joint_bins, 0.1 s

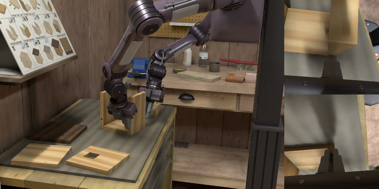R joints 35 35 -74 92 -42 -25 42, 399 -15 62, 12 44 -89, -96 27 0, 6. L joints 74 36 -124 79 -30 19 32, 440 129 60, -12 -46 -88, -97 26 0, 0. Torso joints 920. Base. Camera 19 1569 595, 24 -94 -26, -97 -25 2

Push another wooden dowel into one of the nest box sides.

128 128 128 128 128 128 128 0 128 128 128 128 128 128 128 0 128 128 128 128
